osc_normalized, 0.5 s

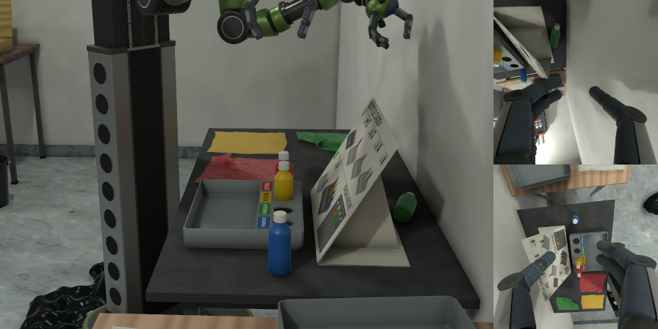R 720 -300 499, 0 0 -100, -77 -64 0, 61, tips 0 -40 146, 12 39 147, -12 38 147. L 583 344 407, 66 -38 -65, 69 64 33, 41, tips 0 29 146, 12 -28 146, -12 -29 146. Base. Camera 1526 -1256 654, -65 69 -32, 73 68 0

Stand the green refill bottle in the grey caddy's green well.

[0.001, -0.001, -0.176, 0.000, 0.000, 0.000, 0.02, 0.000, 0.000, 0.000, 0.000, 0.000, 0.000, 0.000, 0.000, 0.000, 0.006, 0.000, -0.175, 0.000, 0.000, 0.000, 0.34, 0.000, 0.000, 0.000, 0.000, 0.000, 0.000, 0.000, 0.000, 0.000, 0.000, 0.000, 0.000]
